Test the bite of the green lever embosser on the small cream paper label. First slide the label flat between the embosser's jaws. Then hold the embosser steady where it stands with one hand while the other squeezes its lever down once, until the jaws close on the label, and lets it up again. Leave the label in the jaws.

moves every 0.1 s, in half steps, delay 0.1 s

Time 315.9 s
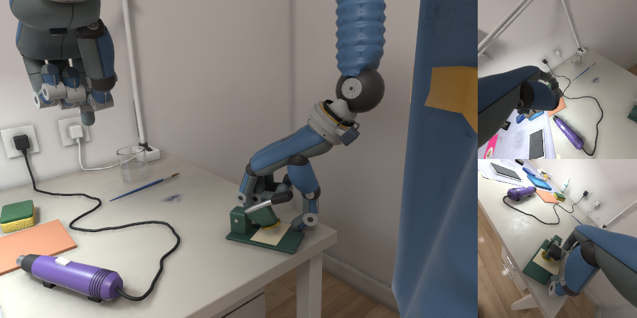C519 R515592419498600501408498539036t526532689i528618691m511570619r482565606e562421425 L440530390500600500562500421000t556376651i550324694m509436603r482440595e485368316

R504496498t501492502i499502501
Rt498496500
Rt498499498
Rt500502497i500499499
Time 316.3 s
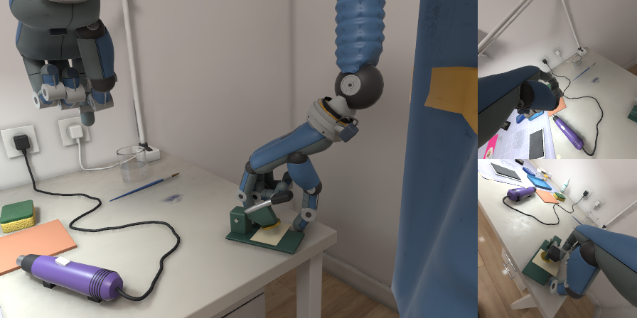C519 R515592419499600501408499539039t525530689i527620692m511570619r482565606e562420425 L440531390500600500562500421000t556376651i550324694m509436603r482440595e485369316

Rt502502499
Rt502500501
Rt502499502
hold
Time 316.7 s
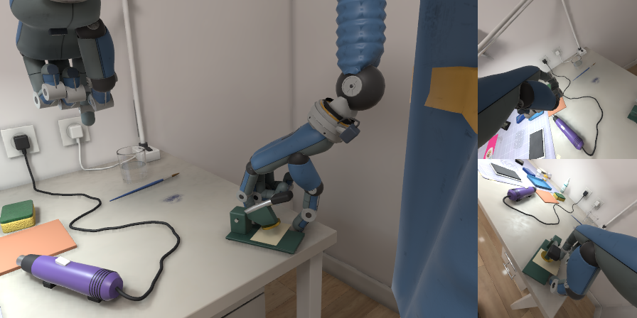C519 R515592419499600501408499539037t527531689i527619692m511570619r482565606e562421425 L440531390500600500562500421000t556376651i550324694m509436603r482440595e485368316

R504498504500502500500t501499501
R505498514500504500500
R505498532500510502500t501498501
R498498550500512502500
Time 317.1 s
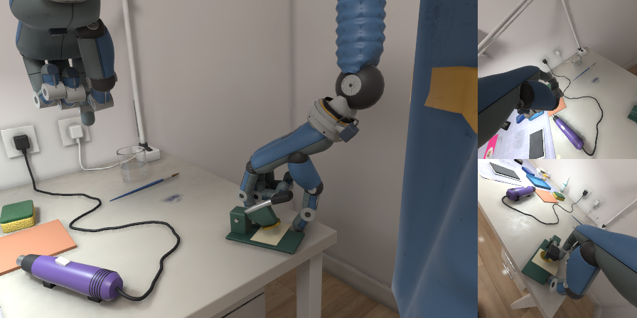C519 R516592421499600501409499541038t528531690i527619692m511570619r482565606e562420425 L440531390500600500562500421000t556376651i550324694m509436603r482440595e485368316

R476500553
R454502546502508500500t498500500
R445502524502504500500
R450502500
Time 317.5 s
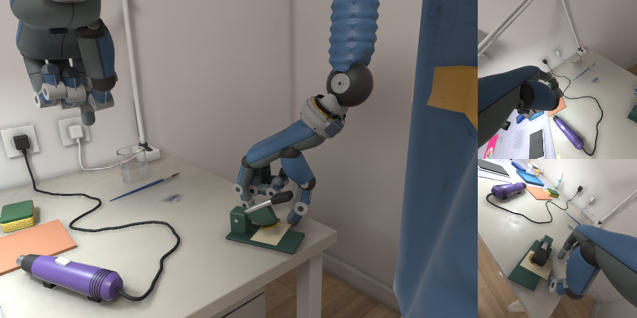C519 R512592427500600500411500545039t528529690i527619692m511570619r482565606e564420426 L440530390500600500562500421000t556376651i550324694m509436603r482440595e485368316

R465502482
R477500477
R489500481
Rt502500500
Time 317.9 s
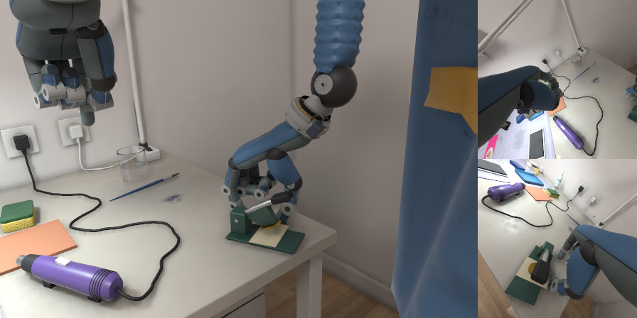C519 R507592426500600500411500546038t526530690i527619692m511570619r482565606e559420422 L440531390500600500562500421000t556376651i550324694m509436603r482440595e485368316

Rt502500500
Rt503500500
hold
Rt503500500
hold
R500500496t503500500
R502498500 L508498498
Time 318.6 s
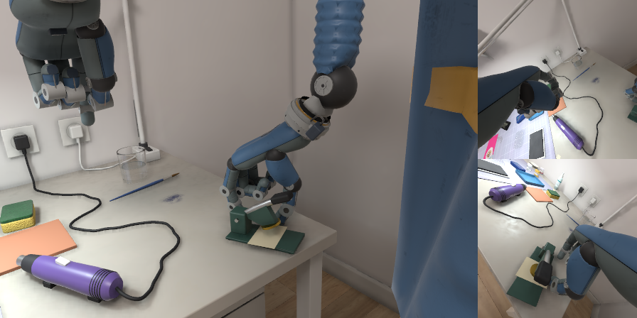C519 R506592426500600501411499545038t527531690i527619692m511570619r482565606e558420421 L440531390500600500562500421000t556376651i550324694m509436603r482440595e485368316

R504492504 L516500497
R503484514500494502500 L532502495
R503474522498486504500 L546504496498498498500
R495464528496476504500t499500500 L564506495
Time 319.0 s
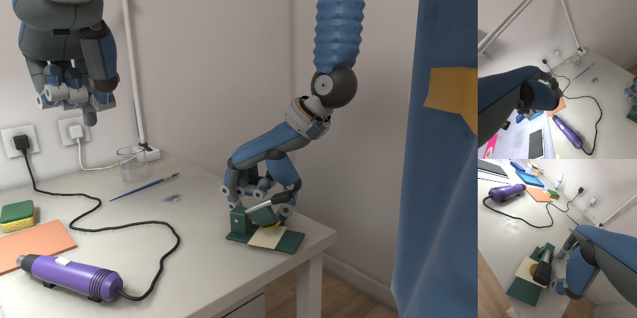C519 R506592426499600501411499545038t529531690i527619692m511570619r482565606e559420422 L441531389500600500562500421000t556376651i550324694m509436603r482440595e486368317

R489458530494466504500t499502497i502496492 L578508495496496496500
R483456527492456504500t500505490i502495491 L586510494
R479458523492452504500i502496491 L588512494496498496500
R479462513492450504500t501504492i501497494 L590512492494498496500
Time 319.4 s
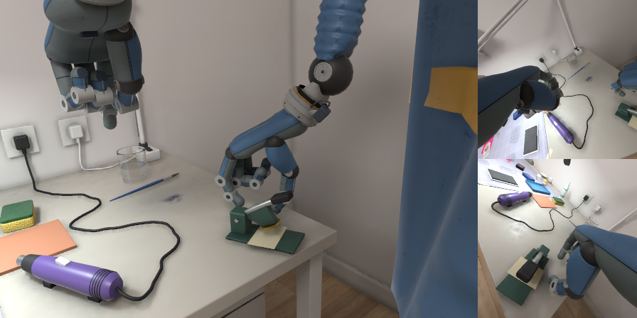C519 R505587430498600498405499530033t529534686i529615685m511570619r482565606e570417430 L452532389501600499563498422000t556376651i550324694m509436603r482440595e495368319

R480468503492450502500t500502498i500499500 L590514492494498496500
R480472497492450502500t500500502i500499500m500500498r500500498 L590512492494496496500
R480474495492450502500t500501497i500499498m499500500r500500501 L593514490e569512521
R480474497492452504500t500500501i500499499m500500499r500500499 L593514490496498496500e557510517
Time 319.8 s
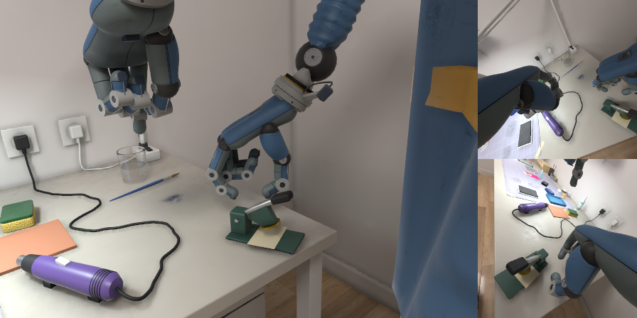C519 R501582430500600493400500503028t529537680i530612681m511570619r482565606e589422442 L466535388503600496564495424000t556376651i550324694m509436603r482440595e508368323

R480474501492452504500t500501498i500500498m500500501r500500501 L591512490496498496500e544508512
R482474501492454504500t500501500i500500499 L591514490496498494500e540508510
R482478497492452504500i500500499m500500498r500500498 L591514490494498494500e532508507
R482484489490452502500t501501499m500500501r500500501 L593514490496498494500e520506507
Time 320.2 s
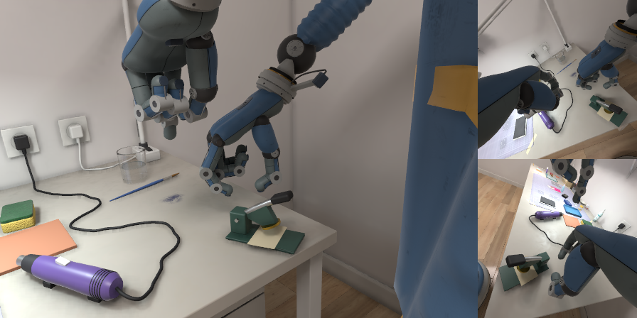C519 R498578430503599490404501473027t529538678i530611678m511570619r482565606e611448453 L482537387504600494566493425000t556376651i550324694m509436603r482440595e520369324

R481492479490452500500t501500498r500500501 L593512490494498494500e508506506
R479498473490452498500 L593512490496498494500e500506508
R479502469492452498500t500500499 L590514492496498494500e493508512
R479504467492452496500 L590518492496498494500e485512517
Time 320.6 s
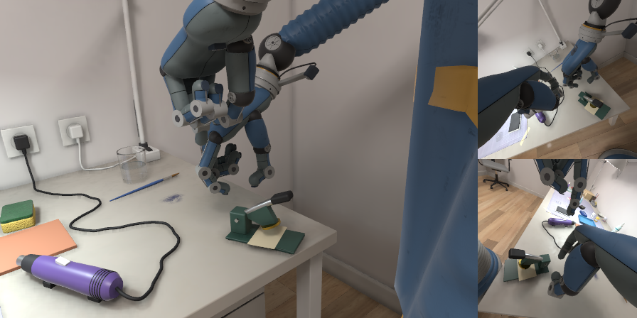C519 R496577428507599487413500452026t530538676i530611678m511570620r482565607e610459453 L494539386506600492567491426000t556376651i550324694m509436603r482440595e522369324

R479506467494450496500 L590524492496498494500e467520525
R479506467494450496500 L589532490496498494500e444528536
R479506467494450494500 L585538490e424540545
R481506467496452494500 L581546490e411556558
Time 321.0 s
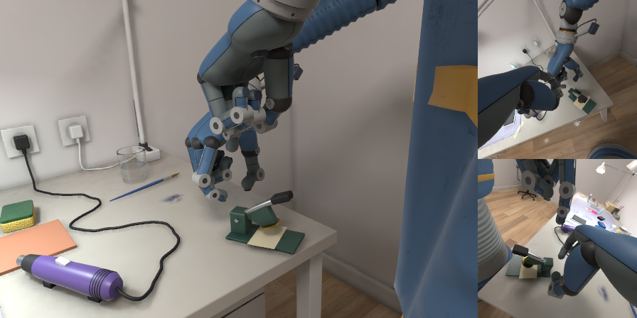C519 R493579423513598485431498427026t530538676i530611678m511570620r482565607e595469449 L510544385508599491568488427000t556376651i550324694m509436603r482440595e517372328

R481504469496456494500 L577552489e407570566
R485504473496464494500 L570552491e413576566
R489502479498474496500 L562546493e423574559
L548534494e436562545
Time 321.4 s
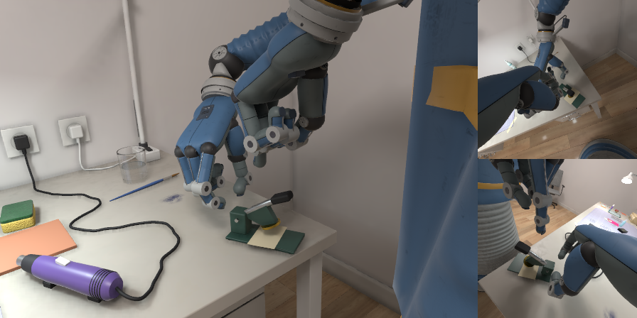C519 R490580419519597486450498414026t530538676i530611678m511570620r482565607e583473444 L522552383508599490568487428000t556376651i550324694m509436603r482440595e506382337

R496498492500492498500 L534522496e449548532
L520512495e463532520
R498496496
hold
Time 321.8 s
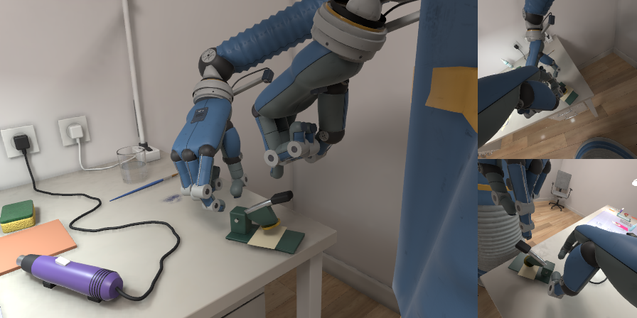C519 R490580418521597487454498411026t530538676i530611678m511570620r482565607e581473442 L527555383509599490568487427000t556376651i550324694m509436603r482440595e502387341

hold
hold
hold
hold
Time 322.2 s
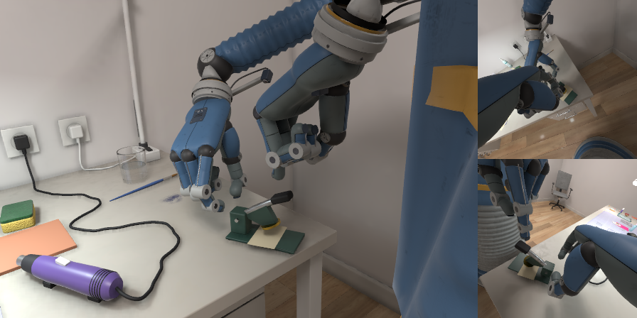C519 R490580418521597487454498411026t530538676i530611678m511570620r482565607e580473442 L527556383509599490567486427000t556376651i550324694m509436603r482440595e500388341

hold
L500494494
hold
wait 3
R504510496 L498502498e482512505
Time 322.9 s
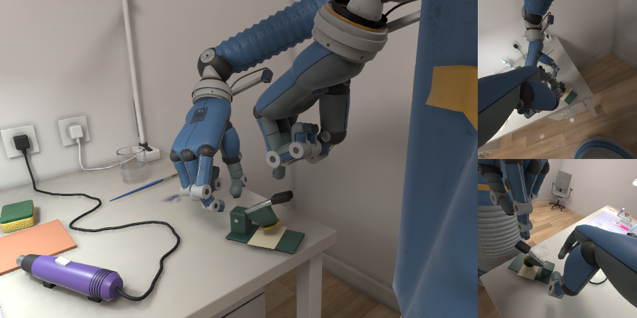C519 R490580418521597487454498411026t530538676i530611678m511570620r482565607e580473442 L527555383509599490567486427000t556376651i550324694m509436603r482440595e500387341

R508522494 L498506500e469522511
R514542493 L496514500e457534516
R516552491 L496518502e455540520
R519552489 L496522502e453544520
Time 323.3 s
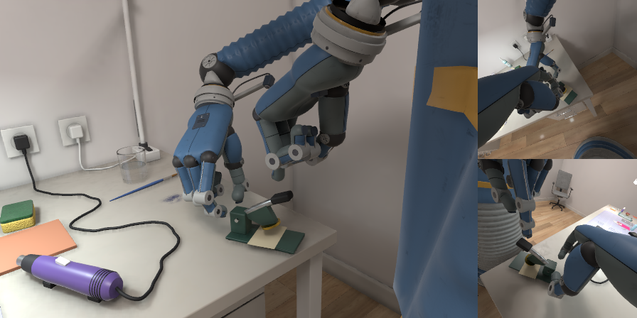C519 R491585418521597487454498411026t530538676i530611678m511570620r482565607e581476442 L527557383509599490567486427000t556376651i550324694m509436603r482440595e496391342

R521546487 L496522502e453544520
R519534487 L496520502e453546518
R517524489 L496516500e457540514
Le468528509
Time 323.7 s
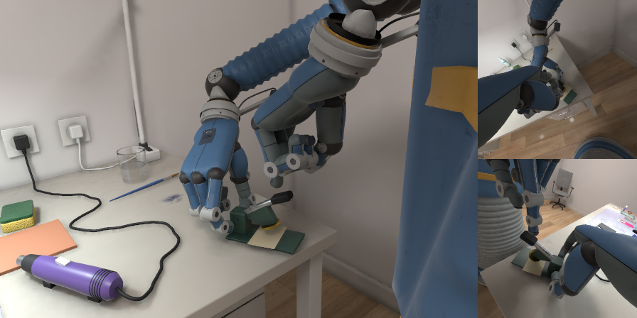C519 R494592416521597487454498411026t530538676i530611678m511570620r482565607e582480442 L526561384509599490567486427000t556376651i550324694m509436603r482440595e490397345

R506508494
hold
hold
hold
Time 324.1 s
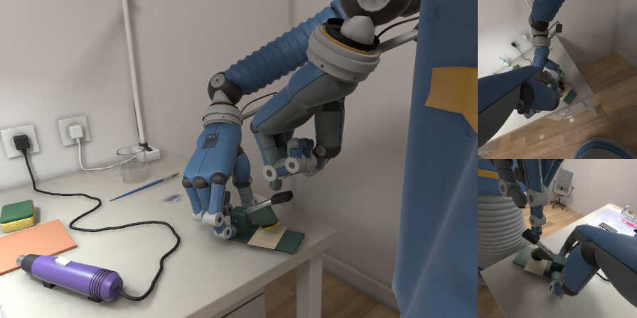C519 R495594416521597487454498411026t530538676i530611678m511570620r482565607e583480442 L526561384509599490567486427000t556376651i550324694m509436603r482440595e488398345

R500496498t500504500i501495500
hold
Ri501495500
Rt499506500i500495500
Rt500506500i500495500
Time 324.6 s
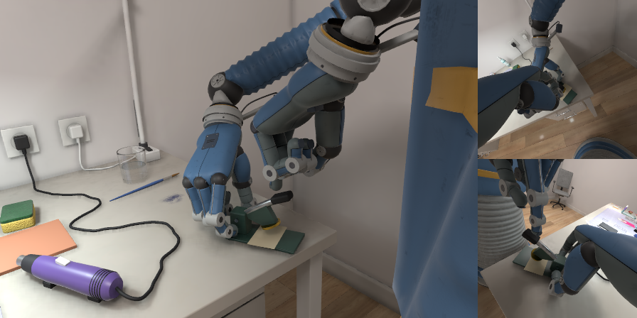C519 R495593416521597487454498411020t530542676i531606678m511570620r482565607e583480442 L526561384509599490567486427000t556376651i550324694m509436603r482440595e488398345

Ri500495500
Rt500498500i500495500
Ri500499500
Rt501502498i501497498m500500498r500500498
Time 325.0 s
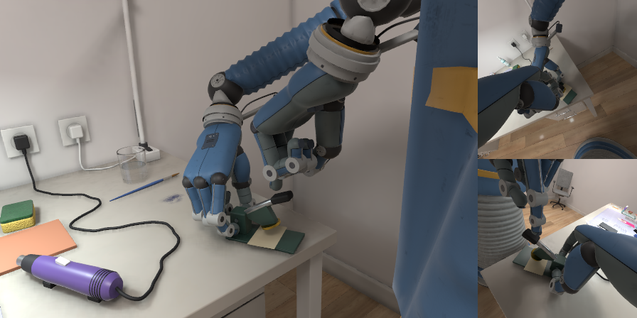C519 R495593416521597487454498411014t529545676i531601679m511570620r482565607e583480442 L526561384509599490567486427000t556376651i550324694m509436603r482440595e488398345

Rt501508497i502492496m500499495r500500495
Rt501512496i502489495m500499495
Rt501510497m500499495r500500495
Rt501511497i502489496m500500495r500500495
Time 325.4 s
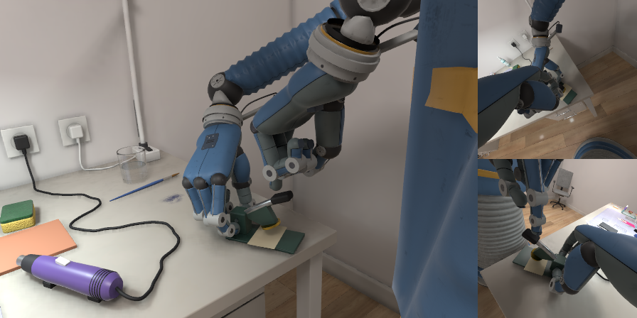C519 R495594416521597487454498411011t530547675i532599677m511569615r482565602e583480442 L526561384509599490567486427000t556376651i550324694m509436603r482440595e488398345

Rm500500495
Ri502488496m500500495r500501496
Rm500500495r500501496
Rm500500495r500501496
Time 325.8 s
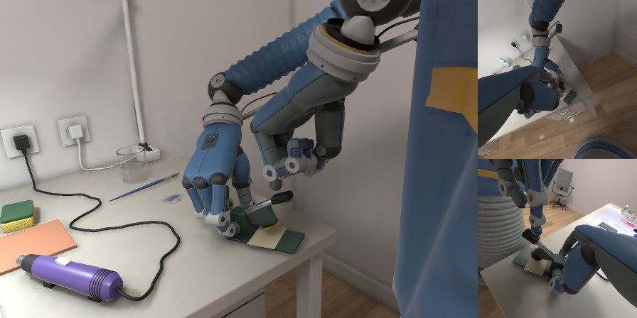C519 R494593416521597487454498411011t530547675i532599678m511569608r482566596e583480442 L526561384509599490567486427000t556376651i550324694m509436603r482440595e488398345

Rm500501495r500501496
hold
Rm500502498r500502497 L502500496e488510503
R502498498m500502498 L504502494e480520505
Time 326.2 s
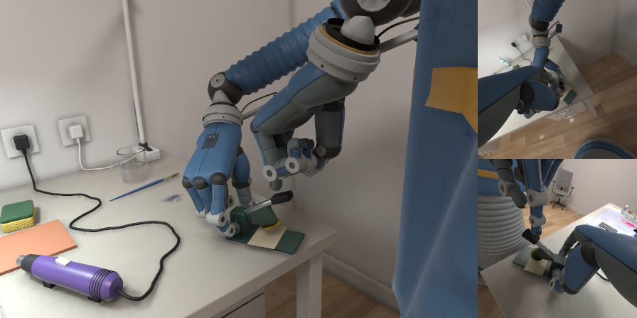C519 R494593416521597487454498411011t530547675i532599678m511570603r481567592e583480442 L526561384509599490567486427000t556376651i550324694m509436603r482440595e488398345

R500500498 L508508492e472530509
R500502498 L512514491e469542515
L517520489e471548519
L519526487e473554521
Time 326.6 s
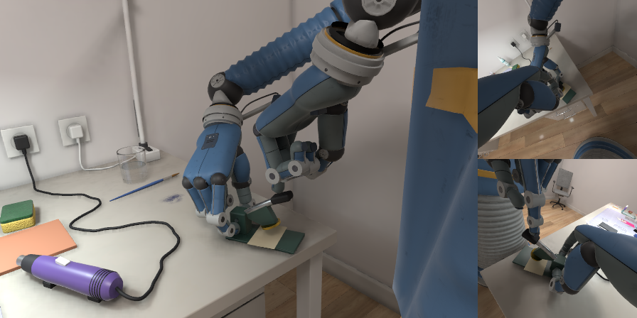C519 R494594416521597487454498411012t530547675i532599678m511572601r481568590e583480442 L527563383509599490567486427000t556376651i550324694m509436603r482440595e486401346

L521530487e469560521
L523538485e459576522
L523544485i501503501e447590522
L519546487i501504501e451590520
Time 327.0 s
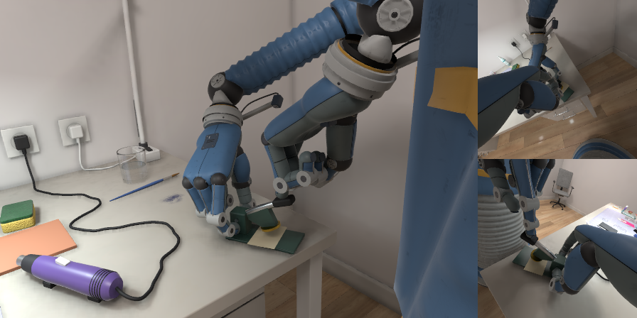C519 R494594416521597487454498411012t530547675i532599678m511572601r481568590e582481442 L530567382508599492568489428000t556376651i549321692m509436603r482440595e483409350

L515546487i501505501e455576514
L513546487e462570510
L509546486i502505502e460566506
L505548486e456568504
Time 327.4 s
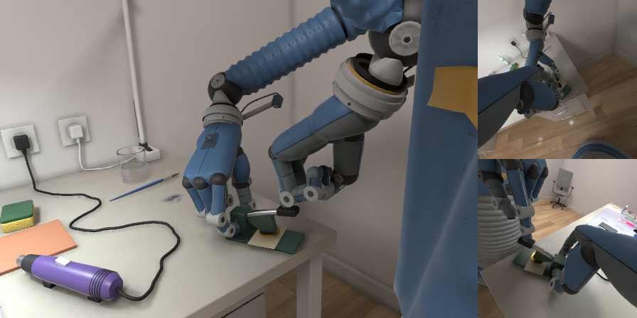C519 R494594416521597487454498411012t530547675i532599678m511572601r481568590e582481442 L532572381507600494568491428000t556376651i549322692m509436603r482440595e479421353

L503546486i502506503e454560500
L501542488i502507503
L499538488
L498534490i501508503
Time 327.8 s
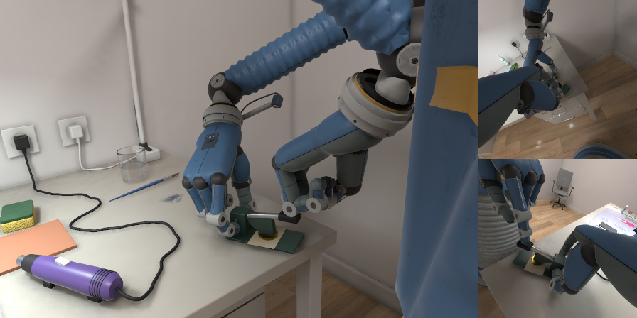C519 R494594416521597487454498411012t530547675i532599678m511572601r481568590e582481442 L532575381506600498568495427000t556376651i550322692m509436603r482440595e477429355

R502502496
Li501509503
hold
Li500510504
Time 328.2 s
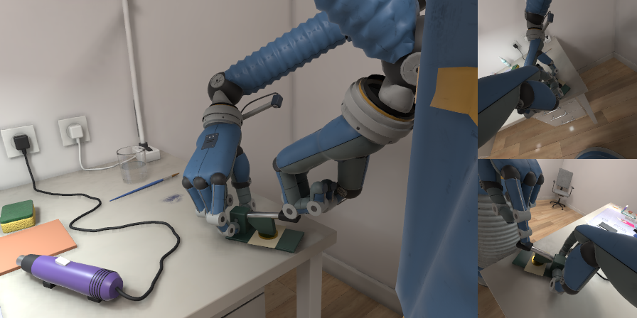C519 R494594416521597487454498411012t529547675i532599678m511572601r481568590e582481441 L532576381505600501568497427000t556376651i551322692m509436603r482440595e478431356

hold
L499528488i500511504
L499530486
L499532486i499512504
